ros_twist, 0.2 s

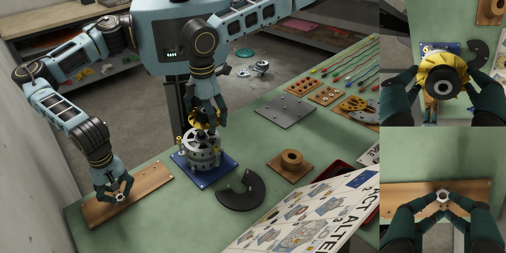R 483 -259 38, 0 1 -100, 46 -89 -1, 19, tips 18 -17 130, 19 18 130, -19 9 128, -19 -5 126. L 389 18 189, 0 1 -100, 87 49 0, 85, tips 19 51 132, 19 -51 132, -19 -50 132, -19 51 132. Base. Camera 917 -51 611, -76 3 -65, 12 99 -9

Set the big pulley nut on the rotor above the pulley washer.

right_twist: {linear: {x: -0.021, y: 0.050, z: 0.236}, angular: {x: 0.01, y: 0.00, z: 0.89}}
right_gripper: {position: 0.004}
right_thumb: {thumb_x: 0.000, thumb_y: 0.000, thumb_z: 0.000}
right_index: {index_x: 0.000, index_y: 0.000, index_z: 0.000}
right_middle: {middle_x: 0.000, middle_y: -0.017, middle_z: -0.008}
right_ring: {ring_x: 0.000, ring_y: 0.000, ring_z: 0.000}
left_twist: {linear: {x: -0.006, y: -0.026, z: -0.057}, angular: {x: 0.00, y: 0.00, z: 0.00}}
left_gripper: {position: 0.070}
left_thumb: {thumb_x: 0.000, thumb_y: 0.000, thumb_z: 0.000}
left_index: {index_x: 0.000, index_y: 0.000, index_z: 0.000}
left_middle: {middle_x: 0.000, middle_y: 0.000, middle_z: 0.000}
left_ring: {ring_x: 0.000, ring_y: 0.000, ring_z: 0.000}
cmd_vel: {linear: {x: 0.000, y: 0.000}, angular: {z: 0.00}}
